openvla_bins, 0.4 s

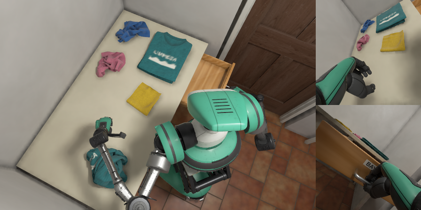R 482 -66 1625, -53 5 85, -72 -55 -42, 0, tips 15 39 124, 21 49 124, 4 49 123, -13 50 122, -28 56 110. L -254 126 1218, -2 37 93, 8 93 -37, 28, tips 15 -25 124, 21 -68 125, 4 -69 125, -13 -68 122, -27 -71 109. Base. Camera 2187, 2 -35 -93

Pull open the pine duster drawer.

135 131 127 128 128 128 0 128 128 128 128 128 128 128 128 128 128 128 128 128 128 128 128 128 128 128 128 128 74 128 128 128 128 128 128 128 128 128 128 128 128 128 128 128 128 128 128
